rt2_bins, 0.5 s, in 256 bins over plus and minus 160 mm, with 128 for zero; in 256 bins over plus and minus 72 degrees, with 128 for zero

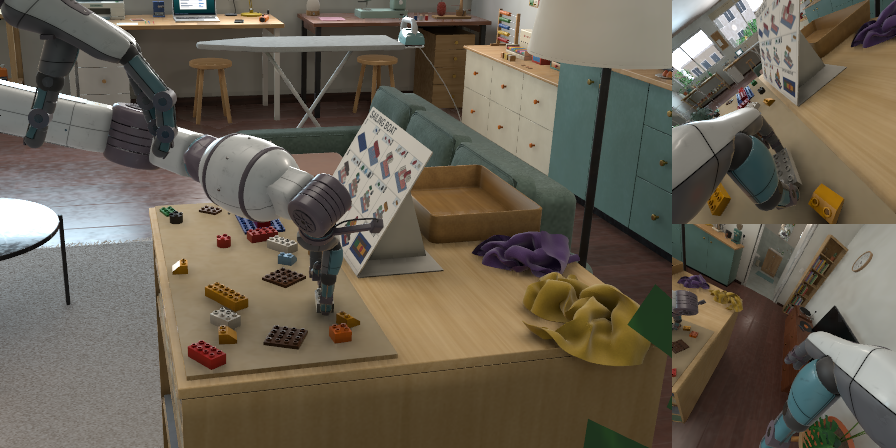R 632 -367 486, -1 0 -100, 100 0 -1, 119, tips 21 -14 152, 30 130 154, 6 130 155. L 873 195 38, 0 1 -100, 11 -99 -1, 36, tips 21 -18 153, 21 -96 154, 9 -54 84. Base. Camera 909 -1314 736, -1 94 -35, 100 2 2

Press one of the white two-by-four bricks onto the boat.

0 128 128 128 128 128 128 0 128 128 128 128 128 128 128 128 128 103 198 152 128 128 99 208 127 133 129 127 123 129 128 127 125 128 128 128
